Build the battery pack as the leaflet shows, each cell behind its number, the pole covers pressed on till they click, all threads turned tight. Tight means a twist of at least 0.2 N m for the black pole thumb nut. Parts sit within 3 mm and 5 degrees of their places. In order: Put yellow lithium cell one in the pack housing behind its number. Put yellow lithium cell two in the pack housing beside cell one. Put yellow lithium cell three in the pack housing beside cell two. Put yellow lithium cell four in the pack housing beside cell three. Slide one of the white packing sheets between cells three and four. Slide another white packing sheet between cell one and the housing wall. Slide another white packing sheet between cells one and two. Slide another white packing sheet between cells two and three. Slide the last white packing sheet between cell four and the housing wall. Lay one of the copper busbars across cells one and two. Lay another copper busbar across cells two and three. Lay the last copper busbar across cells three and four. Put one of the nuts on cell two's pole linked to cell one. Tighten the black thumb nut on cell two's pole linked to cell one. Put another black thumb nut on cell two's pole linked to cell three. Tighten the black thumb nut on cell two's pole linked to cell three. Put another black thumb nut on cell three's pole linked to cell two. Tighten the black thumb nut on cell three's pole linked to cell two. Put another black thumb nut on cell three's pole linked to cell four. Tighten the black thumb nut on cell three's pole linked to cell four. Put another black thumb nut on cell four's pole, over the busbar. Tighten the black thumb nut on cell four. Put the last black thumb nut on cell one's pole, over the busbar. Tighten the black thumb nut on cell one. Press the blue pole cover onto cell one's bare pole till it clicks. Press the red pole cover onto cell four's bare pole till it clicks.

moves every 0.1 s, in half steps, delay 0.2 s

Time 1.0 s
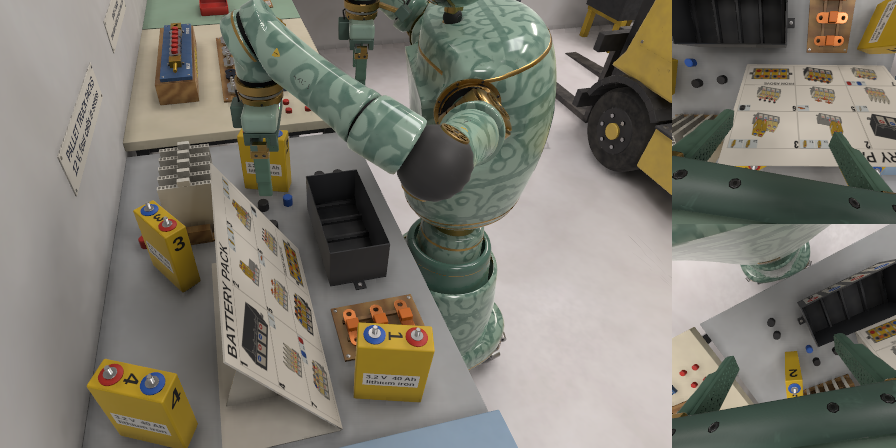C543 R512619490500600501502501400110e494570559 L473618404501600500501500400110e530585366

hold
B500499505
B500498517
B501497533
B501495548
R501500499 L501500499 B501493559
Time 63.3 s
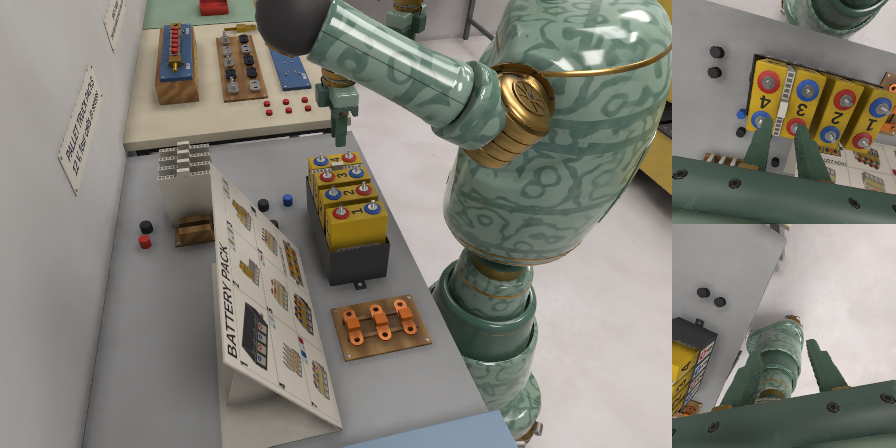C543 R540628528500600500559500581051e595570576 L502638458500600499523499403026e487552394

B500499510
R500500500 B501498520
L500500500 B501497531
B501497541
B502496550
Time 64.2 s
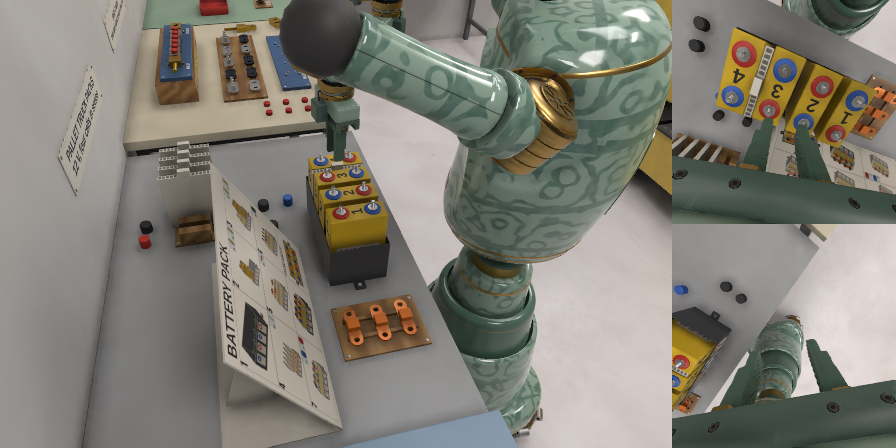C543 R526628519500600500544500590051e572570575 L500638443500600500540500408026e497552377

B503494578
L500500500 B503493579
B502493579
B502494577
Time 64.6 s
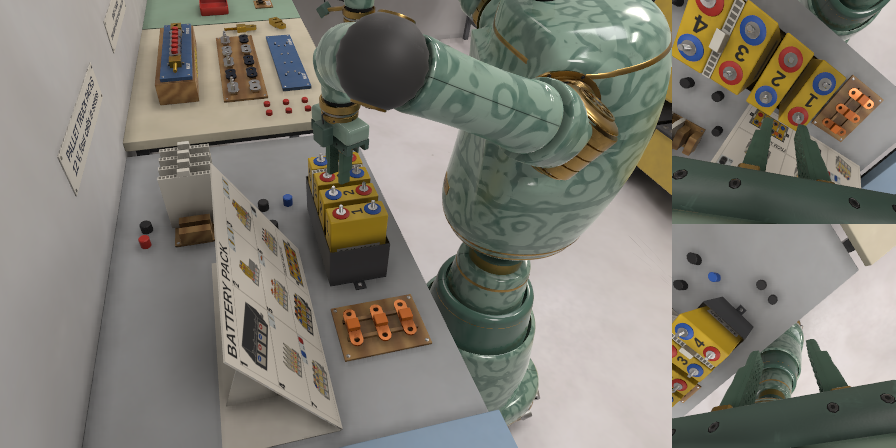C543 R510628504500600500523500597051e542570569 L502638424500600500559500419026e513552359

B503494574
B503494570
R500500500 B502495564
B502495557
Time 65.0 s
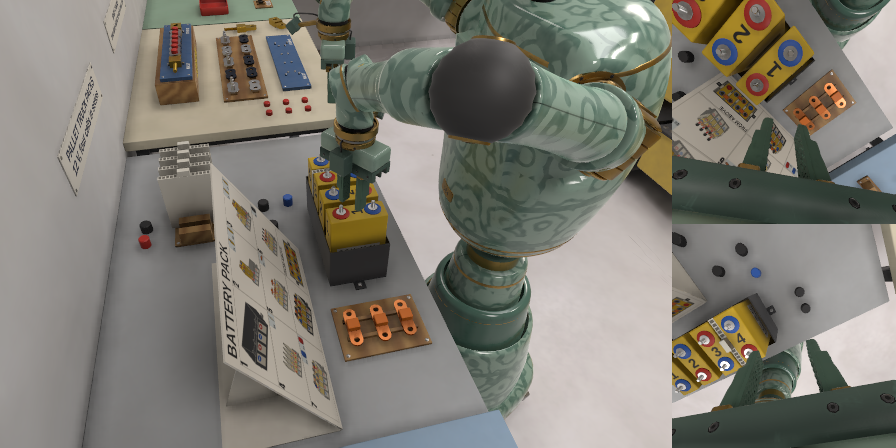C543 R498628485500600500499500600051e514570556 L509638406500600500576500435026e535552345

B502496549
B501497540
B501498530
B500498519
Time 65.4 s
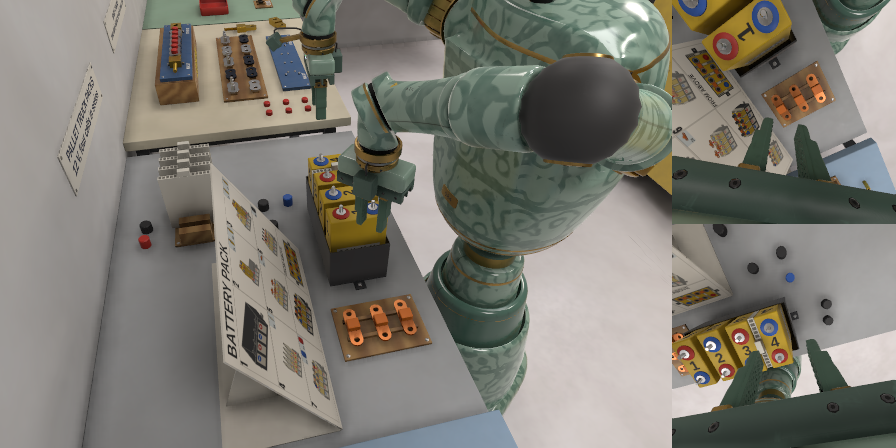C543 R491628469500600500481500598051e494570541 L516638393500600500587500450026e553552338

B500499509
hold
hold
hold
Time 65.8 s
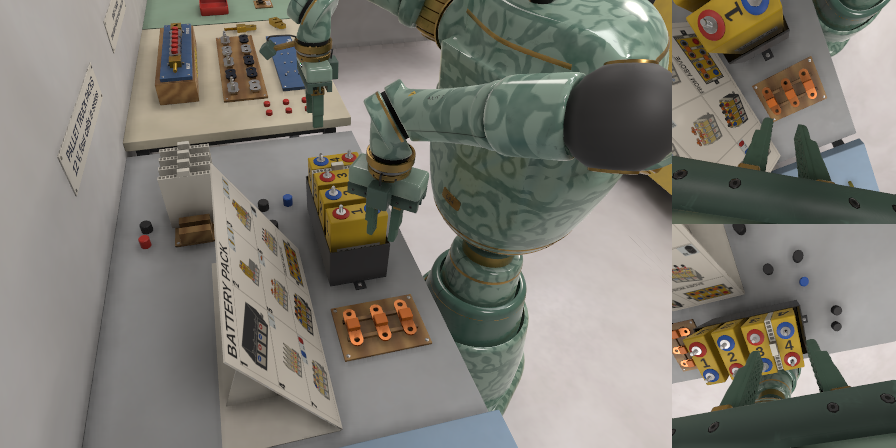C543 R490628463500600500475500597051e488570535 L520638389500600500590500456026e560552336

hold
R470508496500500500472 L513502477
R435518492 L526508451
R404528486 L538512426
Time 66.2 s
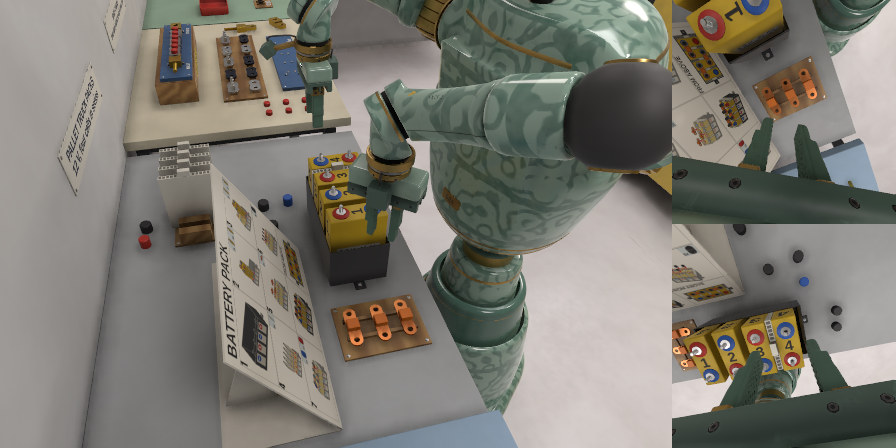C543 R490628463500600500475500597051e488570535 L519638389500600500590500456026e559552336

R384534485 L546514409
R374536485 L553516401
R372536485 L554516400e604558439
R372534485500502503500 L553516401e610574444
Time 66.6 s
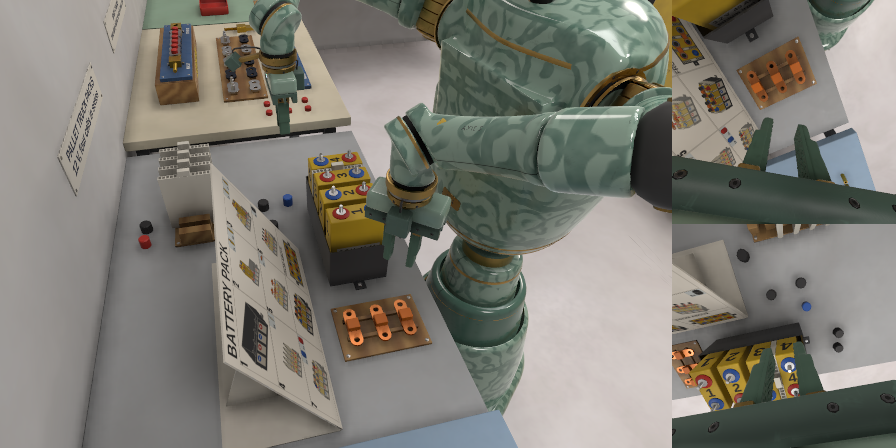C543 R474633461501600500475500597023e486573531 L526640376500600501590500456026e573556325

R373536484 L548516403e608568460
R373536484 L540512424e583548479
R376534486 L528508448e557534489
R399528489498500503500 L514504473e527522495
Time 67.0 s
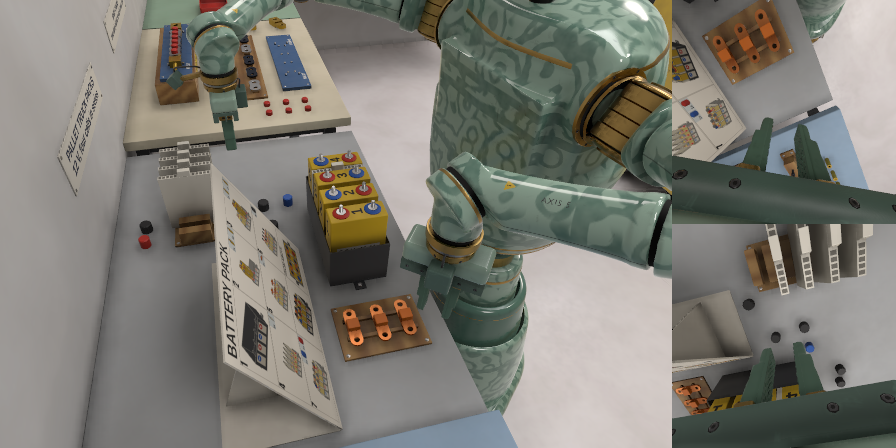C543 R443642457501600501476500597023e480576518 L538644352499600501590501456026e597570313

R429520493 Le506506499
R462510496
hold
R498498499
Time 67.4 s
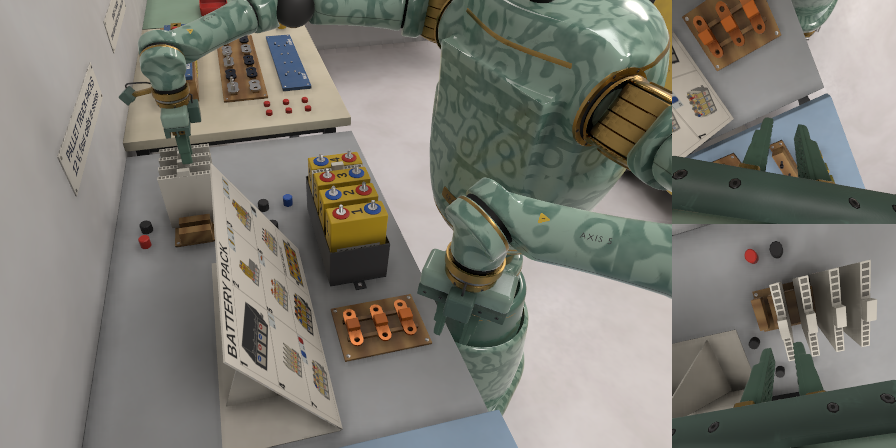C543 R421648454501600500476500597023e478583498 L542645345500600500590500456026e604575312

hold
R500502500
R498518503
R498534506
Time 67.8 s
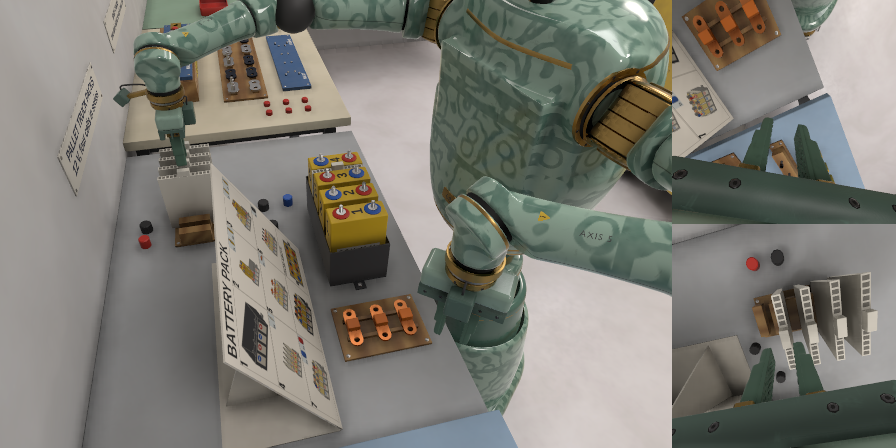C543 R420649454500600500476500597023e478584496 L542645345500600500590500456026e604574312

R499538504
R500534503
R500520500502500501500
hold
